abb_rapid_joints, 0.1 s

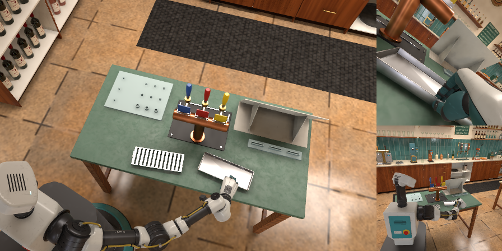R joints 41 43 49 82 -46 -56, 628 -550 13, 46 9 -89, 87 15 46, 0, tips 15 40 123, 17 53 125, 3 53 125, -12 54 121, -29 51 109. Torso joints 293. Base. Camera 82 -546 1552, 41 19 -89, 52 -85 6
MoveAbsJ [41.0,42.7,48.9,81.9,-45.7,-55.8], vmax, fine, tool0;
g_MoveTo 0.0;
Set_thumb [14.7,39.9,123.4];
Set_index [16.6,52.6,124.6];
Set_middle [3.1,52.8,125.0];
Set_ring [-12.0,54.4,121.5];
Set_little [-29.0,51.0,109.4];
Set_torso [292.7];
Set_base [0.0,0.0,0.0];

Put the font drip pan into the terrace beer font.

MoveAbsJ [41.0,42.8,48.7,82.4,-45.8,-55.7], vmax, fine, tool0;
Set_thumb [20.0,71.6,106.6];
Set_index [19.6,34.6,115.6];
Set_middle [4.4,43.3,120.0];
Set_ring [-11.3,49.2,119.0];
Set_little [-27.1,49.6,108.9];
